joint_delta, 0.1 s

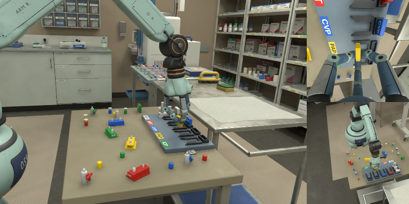R joints -3 37 89 -7 41 38, 581 16 73, 14 -7 -99, 86 -49 15, 10, tips 0 -13 146, 12 7 146, -10 6 146. Torso joints 291. Base. Camera 262 -757 374, 26 92 -28, 96 -26 4

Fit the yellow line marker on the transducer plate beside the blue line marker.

R509553397497533485490t500508496i491493495m508495496 B500500500
